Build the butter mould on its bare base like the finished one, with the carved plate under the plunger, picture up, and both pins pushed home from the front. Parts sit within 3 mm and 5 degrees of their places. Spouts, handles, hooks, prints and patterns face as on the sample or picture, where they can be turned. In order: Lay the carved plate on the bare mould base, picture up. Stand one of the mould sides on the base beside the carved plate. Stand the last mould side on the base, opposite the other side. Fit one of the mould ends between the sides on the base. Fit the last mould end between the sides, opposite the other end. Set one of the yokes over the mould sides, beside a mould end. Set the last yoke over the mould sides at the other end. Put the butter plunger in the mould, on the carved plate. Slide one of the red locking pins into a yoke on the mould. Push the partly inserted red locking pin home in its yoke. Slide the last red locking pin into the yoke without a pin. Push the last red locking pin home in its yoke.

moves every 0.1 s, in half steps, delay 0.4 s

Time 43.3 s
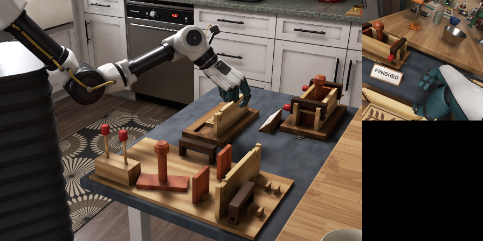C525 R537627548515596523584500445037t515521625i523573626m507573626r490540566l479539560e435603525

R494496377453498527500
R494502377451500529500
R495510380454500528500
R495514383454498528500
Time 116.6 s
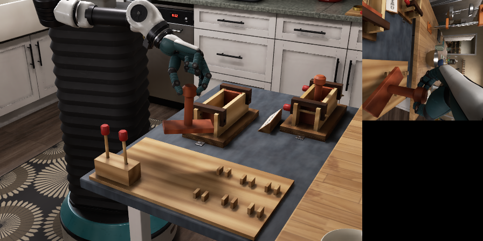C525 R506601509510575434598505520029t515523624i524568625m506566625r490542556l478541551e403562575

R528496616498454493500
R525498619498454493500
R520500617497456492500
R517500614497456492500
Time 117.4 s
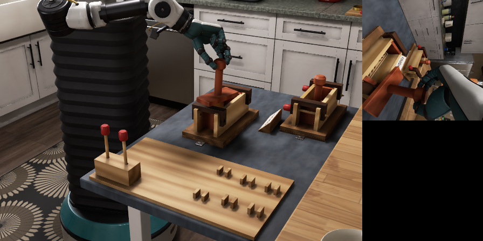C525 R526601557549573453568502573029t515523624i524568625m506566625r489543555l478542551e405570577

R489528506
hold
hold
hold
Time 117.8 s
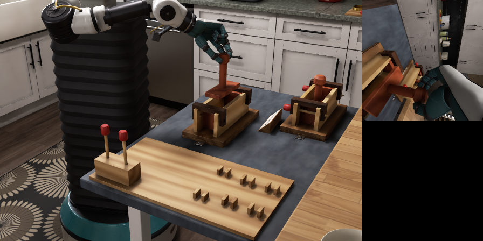C525 R530603571560570462553500585029t515523624i524568625m506567625r489543555l478542551e407576580

hold
R490498496
hold
R491500495497500500500
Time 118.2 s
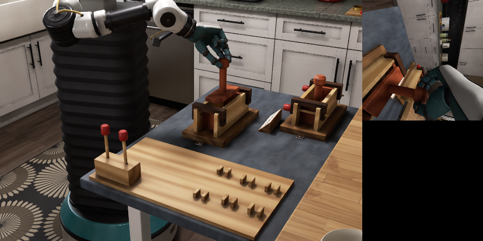C525 R530606572560571463552500585029t515523624i524568625m506566625r489543555l478542551e407579582

R493502496499498501500
R493504496500496500500
R493504496500498500500
R491506495
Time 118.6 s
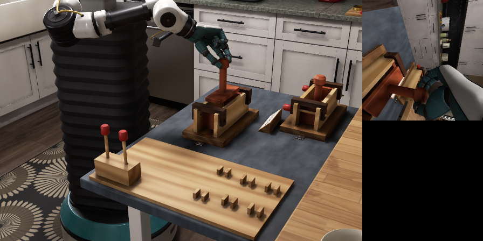C525 R530606572560571463552500585029t515523624i524568625m506566625r489543555l478542551e407579582

R491506497
R490506499
R490506499
R490508496
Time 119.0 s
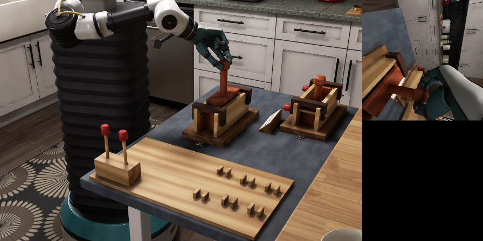C525 R530607571561571465550500587029t515523624i524568625m506566625r489543555l478542551e409580582

R490506496
hold
hold
hold
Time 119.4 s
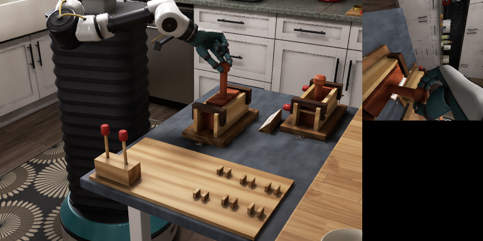C525 R530609571561571465550500587029t515523624i524568625m506566625r489543555l478542551e409581583

hold
hold
R491498497
hold
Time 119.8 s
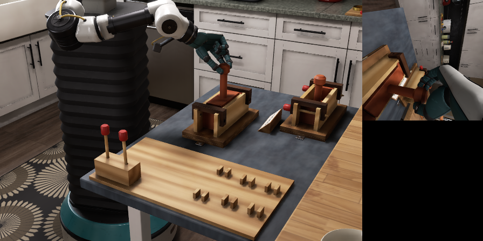C525 R530610571561571465550500587029t515523624i524568625m506566625r489543555l478542551e409582584

hold
R490498496
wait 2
R490500499
R490504499
R491514497
R491526497
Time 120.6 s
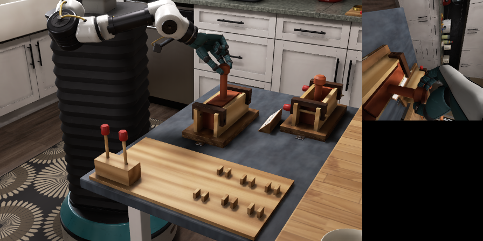C525 R530610571561571465550500587029t515523624i524568625m506566625r489543555l478542551e409582584

R493538499500500500500
R493544502
R493540499
R493534499
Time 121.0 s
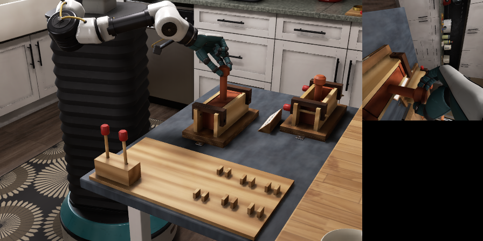C525 R530613571561571465550500587029t515523624i524568625m506566625r489543555l478542551e409583585

R493522499
R493512499
hold
hold
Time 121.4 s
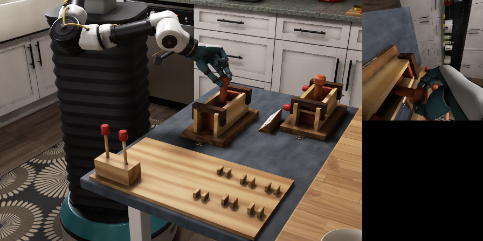C525 R530621571561572466549500587029t515523624i524568625m506566625r489543555l478542551e410588588

R493502499t501512498i499494499m500493498
Rt500504499i500498499m500498499
Rt500499500i500501500m500501500
Rt500497500i500504500m500504500
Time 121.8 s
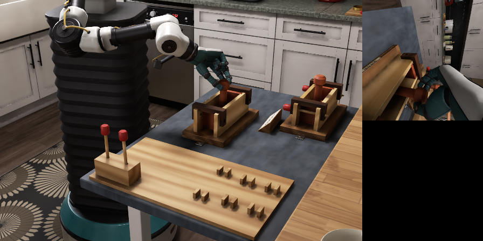C525 R530623571561571466549500587029t515523624i524568625m506566625r489543555l478542551e411590590

Rt500496500i500505500m500505500
Rt501493500i500508500m500511500r500498504l500499504
Rt501496500m500508500l500499503
Rr500498507l501498506
Rl501499503
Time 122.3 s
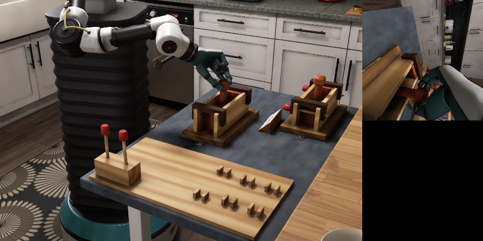C525 R530624571561572466549500587034t514520624i524570625m506569625r489543555l478542551e411590590

Rr500500502
R493496496r500500502l500500502
R491488497r500500502
R491476497
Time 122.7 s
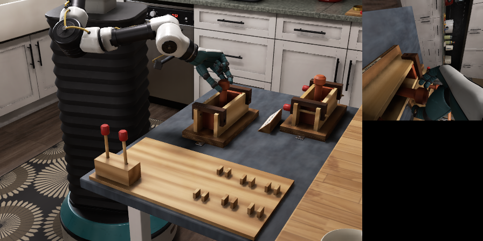C525 R530624572561572466549500587047t515516624i524577625m506578625r490541561l478540555e411590590

R490454496499502499500r500500502l501500502
R487436491497506500500
R481440477499514501500
R470460459500526506500r500499501
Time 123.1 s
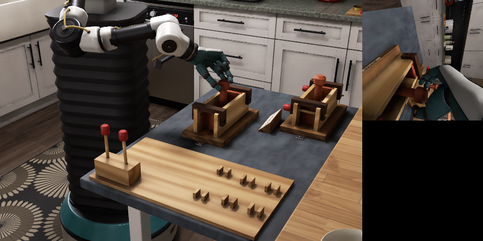C525 R530623571561572466549500587047t515516624i524577625m506578625r490541564l478539558e411590590

R457484432500540508500
R445500416500552508500
R436508405499560510500
R430508402499564510500
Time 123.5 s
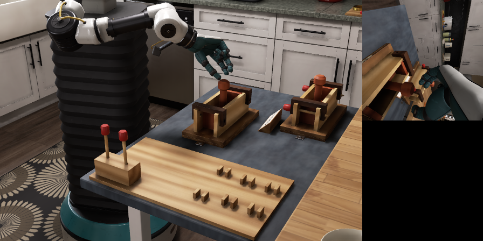C525 R529613569558572462554501584047t515516624i524577625m506578625r490541566l479539559e408583585

R427504405500566508500
R425502408499566507500
R422500411497566506500
R422498414496566504500
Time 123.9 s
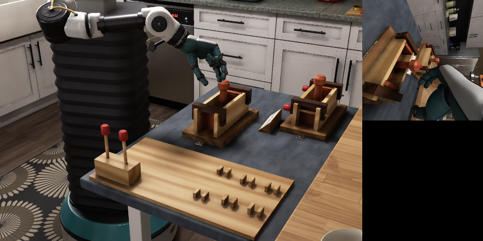C525 R520613552537576447578505562047t515516624i524577625m506578625r490540566l479539560e403576581

R418496415497566503500
R419494419496564502500
R417492422494564500500
R417492425494564500500
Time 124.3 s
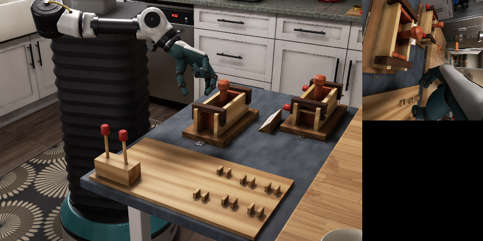C525 R508614534508577437596509525047t515516624i524577625m506578625r490540566l479539560e399571579

R417490428493566499500
R420490431493564499500
R420490433490564499500
R420490436489562498500
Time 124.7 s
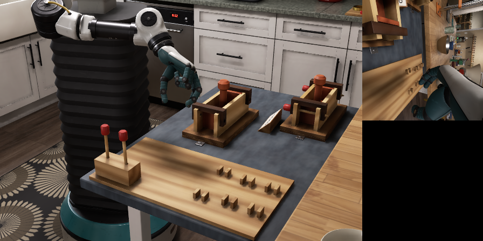C525 R494614519480576438598511483047t515516624i524577625m506578625r490540566l479539560e400572579

R420488439487562496500
R422488443487560496500
R431492454489552498500
R442502465490542496500
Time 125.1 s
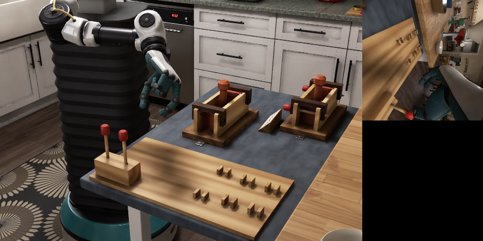C525 R480613505456574448582509443047t515516624i524577625m506578625r490540566l479539560e405577581

R460510482491526497500
R474516492496514499500
R485512502497506500500
hold
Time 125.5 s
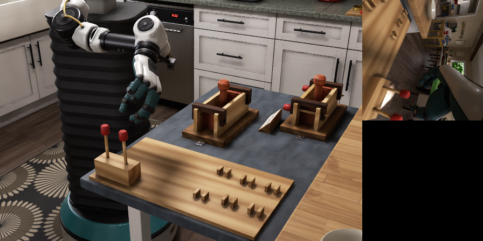C525 R467611493441571463555502417047t515516624i524577625m506578625r490540566l479539560e414580583

hold
R486496506
hold
hold
